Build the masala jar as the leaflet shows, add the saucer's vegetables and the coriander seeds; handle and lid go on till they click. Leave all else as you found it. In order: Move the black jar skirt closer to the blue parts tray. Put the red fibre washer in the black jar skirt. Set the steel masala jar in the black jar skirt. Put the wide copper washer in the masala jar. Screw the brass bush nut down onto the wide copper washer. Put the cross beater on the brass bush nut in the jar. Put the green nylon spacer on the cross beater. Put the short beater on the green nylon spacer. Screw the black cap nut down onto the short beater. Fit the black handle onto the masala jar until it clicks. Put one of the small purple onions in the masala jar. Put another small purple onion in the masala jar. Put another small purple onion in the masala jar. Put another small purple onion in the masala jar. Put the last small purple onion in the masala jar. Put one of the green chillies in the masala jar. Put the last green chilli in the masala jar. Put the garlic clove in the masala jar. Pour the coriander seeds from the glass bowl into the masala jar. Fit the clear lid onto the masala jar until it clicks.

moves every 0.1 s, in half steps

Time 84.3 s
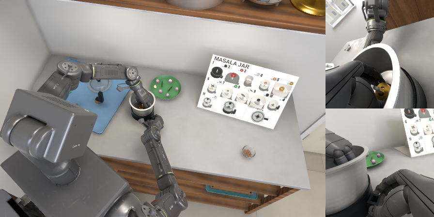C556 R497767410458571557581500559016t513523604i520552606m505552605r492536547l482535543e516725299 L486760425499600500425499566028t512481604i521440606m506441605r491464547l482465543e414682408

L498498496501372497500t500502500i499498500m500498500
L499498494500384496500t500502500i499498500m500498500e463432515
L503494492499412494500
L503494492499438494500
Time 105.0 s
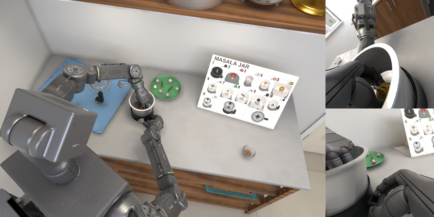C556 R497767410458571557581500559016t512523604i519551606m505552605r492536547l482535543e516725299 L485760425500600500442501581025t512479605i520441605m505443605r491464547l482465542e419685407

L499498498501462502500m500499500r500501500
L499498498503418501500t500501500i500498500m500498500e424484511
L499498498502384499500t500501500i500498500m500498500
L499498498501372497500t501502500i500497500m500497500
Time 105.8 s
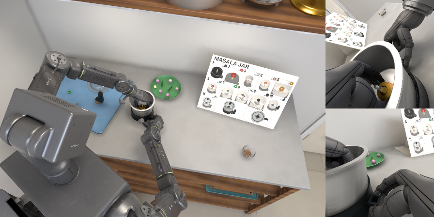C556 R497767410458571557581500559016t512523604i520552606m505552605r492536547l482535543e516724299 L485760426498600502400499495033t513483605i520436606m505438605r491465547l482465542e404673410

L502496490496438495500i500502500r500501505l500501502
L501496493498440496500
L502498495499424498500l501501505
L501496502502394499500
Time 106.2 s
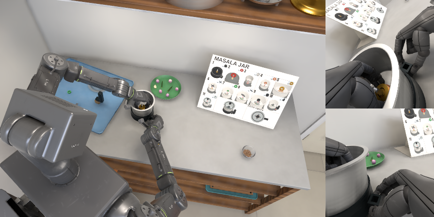C556 R497767410458571557581500559016t512523604i520552606m505552605r492536547l482535543e516724299 L485760424499600499408498461033t512484605i520438606m505438605r491466552l482467546e401675410

L502496504504364498500r500500502l500500503e506576480
L501494506505346497500
L502494504505366497500r500500502l500500501
L502494499505410497500t500499500
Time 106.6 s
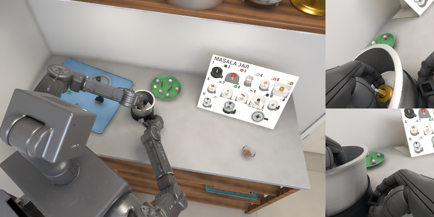C556 R497767410458571557581500559016t512523604i520552606m505552605r492536547l482535543e516725299 L485760425500600499459499409034t512485605i520438606m505438605r491466554l482467548e404686407

hold
Lr500500501
Lt501497499
hold
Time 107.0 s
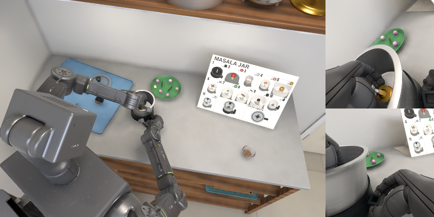C556 R497767410458571557581500559016t512523604i520552606m505552605r492536547l482535543e516725299 L485760425500600500471500404034t512484604i520438606m505438605r491466555l482467549e407688406

Lt501497499
Lt501499500i500506500m500505500l500501501
hold
Lt501500500i500506500m500505500
Li500506500m500505500
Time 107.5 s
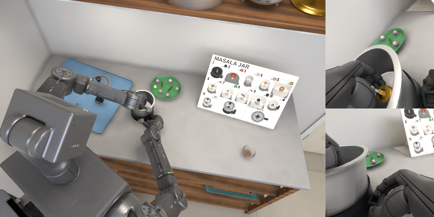C556 R497767410458571557581500559016t512523604i520552606m505552605r492536547l482535543e516725299 L485760425500600500471500404029t512485604i520443606m505443605r491466555l482468550e407688406

Li500506500m500505500
Li500501500m500506500
Lt501491499i499504498m500503498
Lt501483497i499508497m500506497r500500498l501499498
Lt502476494i498511496m500509495
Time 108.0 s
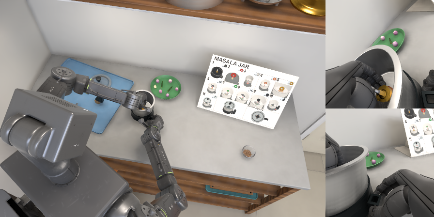C556 R497767410458571557581500559016t512523604i520552606m505552605r492536547l482535543e516725299 L485760425500600500471500404026t512484604i520446605m505445605r491466555l482467549e407688406

Lt502481496i499510497m500508497r500500497
L501498497500526500500i498511497m500509496l501500498
L501498497500574500500r500500498e465470510
L501498497498620501500r500500498l500500498
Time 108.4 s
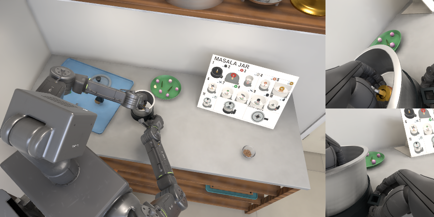C556 R497767410458571557581500559016t512523604i520552606m505552605r492536547l482535543e516725299 L486760425500600500459500409025t512483604i520446606m506446605r492466552l483467547e405687406

L498500496498648501500t502480495r500500498l500500498
L498498496499642498500t502478494i498512496m499510496r500500498e488424521
L498498496500614496500r500500498l500500498
L497498499500584496500r500499498
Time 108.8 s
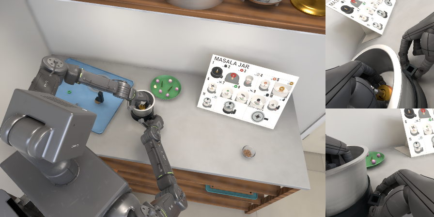C556 R497767410458571557581500559016t512523604i519552606m505552605r492536547l482535543e516725299 L486760424498600499411498455024t512483604i520446606m505445605r492466550l482467545e401676410

L496498502501564497500l500499499e542444514
L497498503504558498500
L499498503504556498500
L499498503502576499500r500499499l500499499e488574483
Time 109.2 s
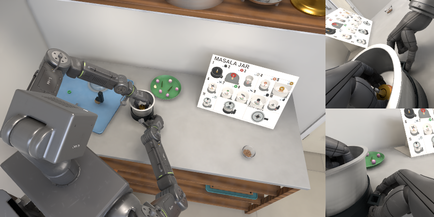C556 R497767410458571557581500559016t512523604i520552606m505552605r492536547l482535543e516725299 L486760425499600500400499491024t514482604i520445606m505446605r492465548l482466544e405671411

L498498501500600500500t498480494
L496498502497626499500
L497498499497644497500
L498498496496632495500e612536484
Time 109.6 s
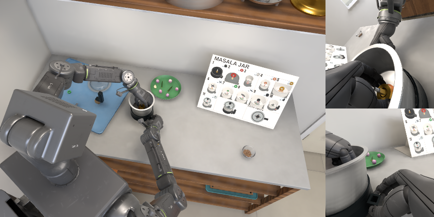C556 R497767410458571557581500559016t513523604i520552606m505552605r492536547l482535543e516725299 L486760425498600501415498553024t516482604i520444606m505446605r492465547l482465543e409683408

L498496496496592495500t495481495i498515495r500499499
hold
hold
hold
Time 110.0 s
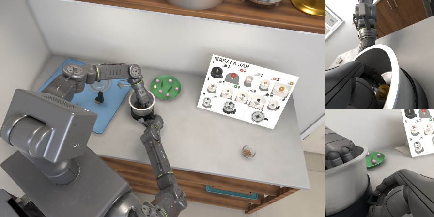C556 R497767410458571557581500559016t513523604i520552606m505552605r492536547l482535543e516725299 L486760425501600499442501581024t513482604i521445606m505445605r492464547l482465543e419685407

L499496498501502502500
hold
L501498497500500500500
hold
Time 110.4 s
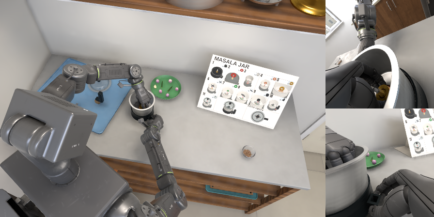C556 R497767410458571557581500559016t513523604i520552606m505552605r492536547l482535543e516725299 L486760425501600499442501582024t512482604i521445606m505445605r492464547l482465543e420685407

hold
hold
L499498498501496502500t500487497i499509498m500507498
L498496501501486502500t500497500i500502500m500502500
L498498501502446504500t500501500i500499500m500499500
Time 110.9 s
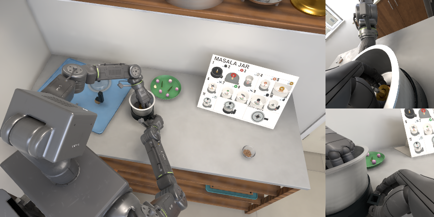C556 R497767410458571557581500559016t513523604i520552606m505552605r492536547l482535543e516725299 L486760425501600499441501580025t512483604i521445606m505445606r492464547l482465543e419685407

L497498499501402502500t500501500i499499500m500499500e411480512
L497498497501378502500t500502499i499498499m500499499
L496498495502374499500t500503500m500498500
L496498495501382497500i500498499m499498500
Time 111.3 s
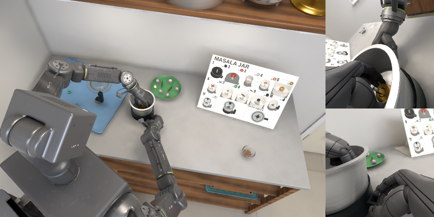C556 R497767410458571557581500559016t513523604i520552606m505552605r492536547l482535543e516725299 L485760425498600502404497529032t512485604i521441605m505440605r492464547l482465543e406681409

L499498494500400496500t500501500m499499500e483430515
L500496491497418495500t500499500i500499500
L499496489497432495500i499500500
L499496489498438496500
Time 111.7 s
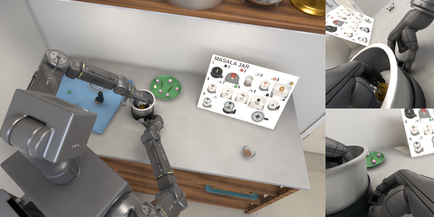C556 R497767410458571557581500559016t513523604i520552606m505552605r492536547l482535543e516725299 L485760425499600500401499484034t512485604i521439605m504439605r492464547l482465543e404671411

L500496491499434498500i500501500
L500496496502408499500
L500496500502378499500m501503500e494576478
L500496504504352498500
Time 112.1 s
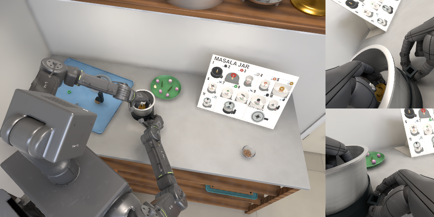C556 R497767410458571557581500559016t513523604i520552606m505552605r492536547l482535543e516725299 L485760424498600499421498439034t512485604i521440605m505436606r492464547l482465543e400680409

L498496505505348497500m500505499e553566482
L498496501505386497500m500505499
L497496499504432498500i499501500m499505499
Li499502500
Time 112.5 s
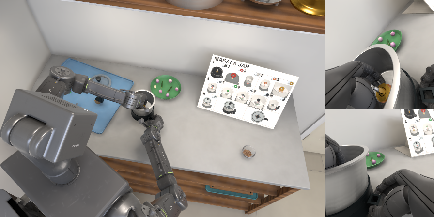C556 R497767410458571557581500559016t513523604i520552606m505552605r492536547l482535543e516725299 L485760425500600500468500405032t512485604i521440605m505441605r492464547l482465543e406688406

Li500501500
hold
Lm500501499
Lt501497501i499501500m501501500r500502509l501502507
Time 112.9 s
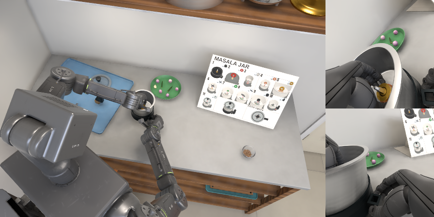C556 R497767410458571557581500559016t513523604i520552606m505552605r492536547l482535543e516725299 L485760425500600500471500404032t512485604i521440606m504442605r492464547l482465543e406688406

Lt501495500m501500500
Lt501495500
Lt500494500
Lt500498500
Lt500493499i499506499m500504499r500500499
Lt501485496i499510498m500508497r500500497l500500498
Lt502479494i499513497m500511496
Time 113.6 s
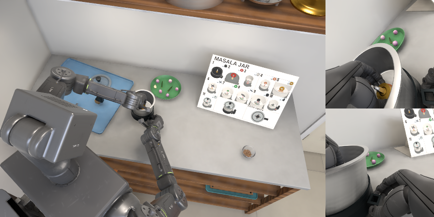C556 R497767410458571557581500559016t513523604i520552606m505552605r492536547l482535543e516725299 L485760425500600500471500404026t513479605i520441606m505442605r492466554l482467549e407688406

L500498496500508500500
L501498497500550500500t502479494i498513497m499511497r500500498l501500498
L502500495500598500500r500500498e454462510
L500500496500636500500r500500498l501500498
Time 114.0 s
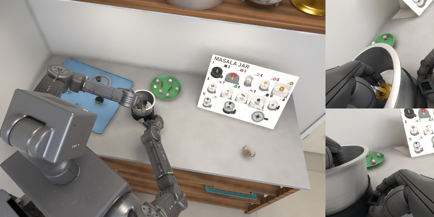C556 R497767410458571557581500559016t513523604i520552606m505552605r492536547l482535543e516725299 L485760425499600500444499417025t512479605i520441606m504443605r492466551l483467546e403686407

L499500494500650500500
L499498494501630497500t503479493r500500498l500500498
Rt501518495i500491497 L499498494500600496500e527426521
L498498496500576496500e539434517
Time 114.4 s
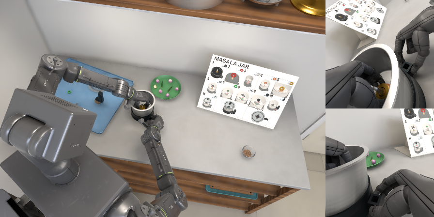C556 R497767410458571557581500559016t512523604i520552606m505552605r492536547l482535543e517725299 L485760424499600500406499467024t511479604i520441606m504442605r492466550l483467545e400676410

L500498500501562497500m501511496r499499498l500499499e531460510
L501498502502558499500
L503498501502570499500e494556487
Rt503519494i498493497 L499498498500592500500
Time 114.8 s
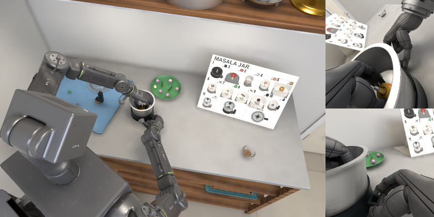C556 R497767410458571557581500559016t512523605i521551606m505552605r492536547l482535543e517725299 L485760425499600501400499506024t513480605i520442606m505444605r491465548l482466544e403673410

L498498496497614499500m500509497r500499499l500499499
L498498496497636497500
L499498494497642497500e611544484
L499498494497610497500
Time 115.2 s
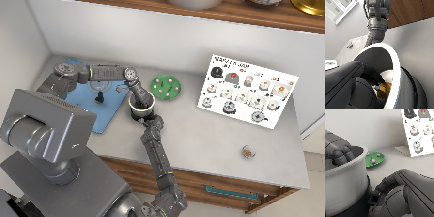C556 R497767410458571557581500559016t512523605i521552605m505552605r492536547l482535543e516725299 L485760425500600501428499569024t514479604i520441606m505443605r491464547l482465543e411684408

hold
hold
L497496495500510500500t500482495i499512497m500508497
Lt500479493i499513496m500509496
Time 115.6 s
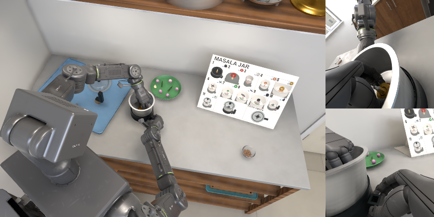C556 R497767410458571557581500559016t512523605i521552605m505552605r492536547l482535543e516725299 L485760425501600500442501582025t513479604i520441606m505443605r492464547l482465543e419685407

hold
hold
L498498496501496502500t501484496i498509498m500507498
L498498496501484502500t501494499i499503500m500502500
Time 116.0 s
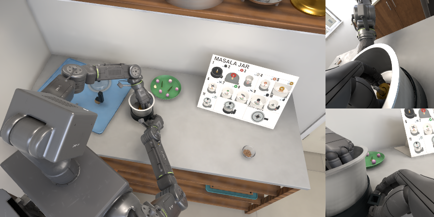C556 R497767410458571557581500559016t512523605i521552605m505552605r492536547l482535543e517725299 L485760425500600500442500581025t512480604i520442606m505443605r492464547l482465543e419685407

L499498498501444502500t501500500i500499500m500499500e451488507
L500498500500402500500t501501500i500499500m500499500
L500498500500378500500t501501500i500498500m500498500
L499498498501374497500t501502500i500498500m500498500e424456513
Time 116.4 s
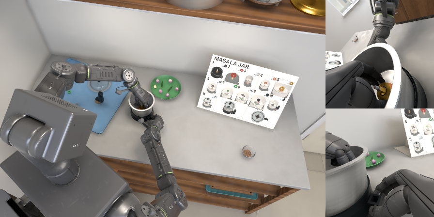C556 R497767410458571557581500559016t512523605i521552605m505552605r492536547l482535543e516724299 L485760425498600501410498544029t512481605i521439606m505441605r492464547l482465543e409683408

L501498497501384497500t500503500i500497500m500497500
L503498497500402496500m500497500
L502496495497420495500
L500494491497432495500m500499500r500500501l500500501
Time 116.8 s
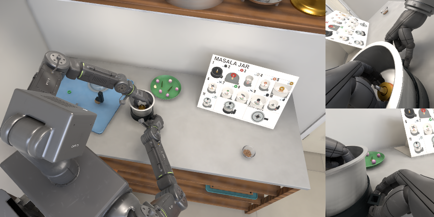C556 R497767410458571557581500559016t512523605i521552605m505552605r492536547l482535543e516725299 L485760426499600501400499492034t512484605i521436606m505438605r492464547l482465543e404673410

L502496490498438496500i500501500m500501500l500501503
Rt504518494i498492498m499490495 L501496493499434498500m500501500r500501505
L504498498502408499500t501499500l500502504
L502496504504378498500i499501499r500501502l500500503e493576479
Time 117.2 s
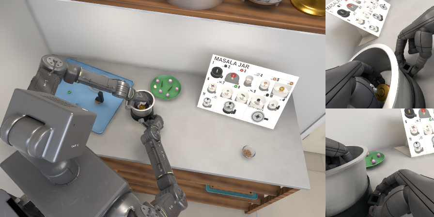C556 R497767410458571557581500559016t513523604i520552606m505552605r492536547l482535543e516725299 L485760424498600498411498454033t512484605i521438606m505439605r492466552l482467547e400677409

L503494505504352498500r500500502
L503494505505348497500l501500501
L501494502505386497500l500500501e551546487
Lr500500502
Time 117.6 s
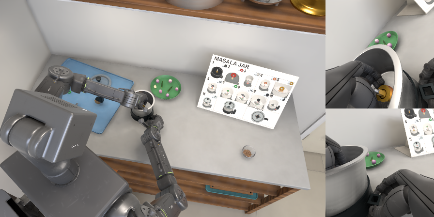C556 R497767410458571557581500559016t513523604i520552606m505552605r492536547l482535543e516725299 L485760425500600499464499407034t512485605i520438605m505439605r492465553l482466548e405687406

L501496497504472500500l500500501
hold
Lt501497499
Lr500501501l501501500
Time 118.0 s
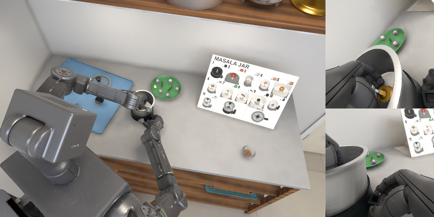C556 R497767410458571557581500559016t513524604i520552606m505552605r492536547l482535543e516725299 L485760425500600500471500404034t512485604i520438605m505439605r492466554l482466549e407688406

Lt501498499i500502500m500502500l501501501
Lt500499500i500504500m500504500
Lt500500501m500504500
Li500504500m500504500
Lt501499500i500504500m500504500
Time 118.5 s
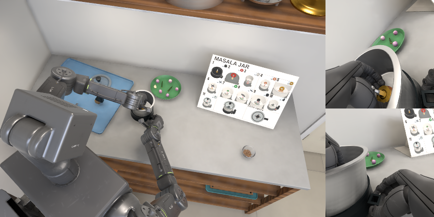C556 R497767410458571557581500559016t513524604i520552606m505552605r492536547l482535543e516725299 L485760425500600501471500404031t512485605i520442605m505442605r492467555l482467550e407688406

Lm500504500
Li500504500m500502500
Li500504500m500499500
Lt501491499i500502500m500503499l500500499
Lt501483496i499505498m500507497r500500498l500500498
L499500498500506500500t501483497
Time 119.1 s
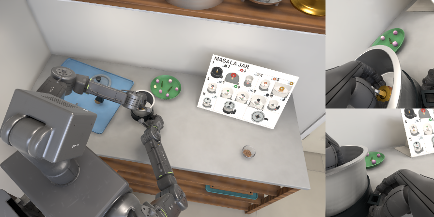C556 R497767410458571557581500559016t513524604i520552606m505552605r492536547l482535543e517725299 L485760425500600500471500404026t512483604i520445605m505445605r492467554l482467549e407688406

L499500498500532500500i499506498r500500497l501500498
L499498498500564500500t502484497i499507498m500508498l501500498
L499498498500590500500t501483496r500500498e456464509
L499498498500604500500t501481496i499509498m500509497r500500498l500500498
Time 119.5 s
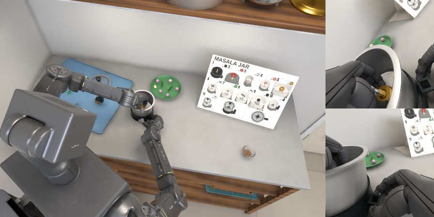C556 R497767410458571557581500559016t513524604i520552606m505552605r492536547l482535543e516725299 L485760425499600500441500419025t514483604i520445605m505445605r492467552l483467547e403686407

L499500498500608500500t500479494i499510497m499510496r500500498l500500498
L499498498499604498500t500478494r500500498
L500498500499576498500r500500498l500499498
Lr500499498
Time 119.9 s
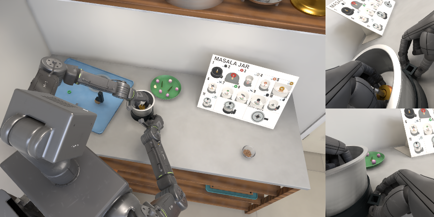C556 R497767410458571557581500559016t513523604i520552606m505552605r492536547l482535543e516725299 L485760425499600500409499459025t514482604i520445605m504446605r492467549l482467544e400678409

hold
hold
hold
Lt498479494r500499499l500499499
L499498498500504500500t498477493i498512496m500511495
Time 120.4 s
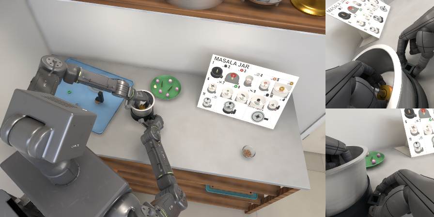C556 R497767410458571557581500559016t513523604i520552606m505552605r492536547l482535543e516725299 L485760425500600500407500463025t514482604i520445605m504446605r492466548l482466544e400677409

L499498498500518500500t498475492m500512495e514478507
L499500498500536500500i498513496r499499499
L497500499500550500500e539454513
L498498501503556501500
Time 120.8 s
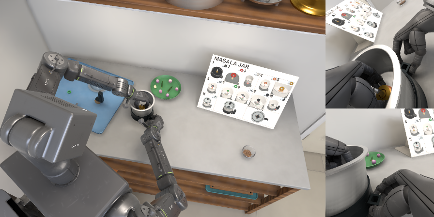C556 R497767410458571557581500559016t513523604i520552606m505552605r492536547l482535543e516725299 L485760424500600499403500478024t513482604i520445605m504445605r491465547l482465543e403672410

L499498503503558501500
L499498503502558499500
L498498501499560498500
L498498501499562498500
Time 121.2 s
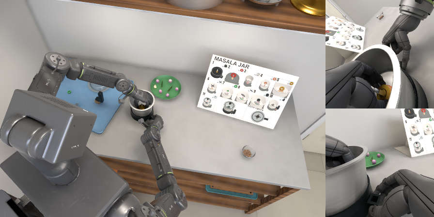C556 R497767410458571557581500559016t513523604i520552606m505552605r492536547l482535543e516725299 L485760425499600500400499509024t514482604i520445605m505445605r491464547l482465543e403675410

L500498500499562498500
L500498500499560498500
L499498498499560498500
Rt502518494i499491497m500491496 L499498498500560500500
